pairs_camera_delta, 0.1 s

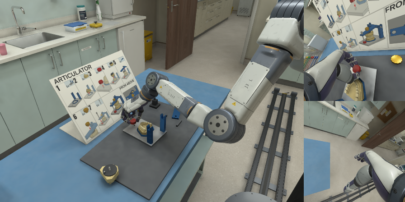R 387 -536 1003, 0 84 54, -38 -50 78, 96, tips 15 -12 123, 21 106 124, 4 106 125, -13 107 122, -28 104 102. L -83 84 934, 0 84 54, 100 -3 5, 22, tips 15 -29 124, 24 -67 125, 6 -66 125, -10 -42 56, -22 -42 50. Base. Camera 630, 0 -84 -54

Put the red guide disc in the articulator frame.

R: position x=+0 y=+0 z=+0 | L: position x=+1 y=+2 z=+5 rotation rx=+0.1 ry=+0.3 rz=+0.3 grip=-15 thumb thumb_x=+2 thumb_y=-18 thumb_z=-6 index index_x=-2 index_y=+9 index_z=-3 middle middle_x=+0 middle_y=+10 middle_z=-3 ring ring_x=+0 ring_y=+0 ring_z=+0 little little_x=+0 little_y=+0 little_z=+0
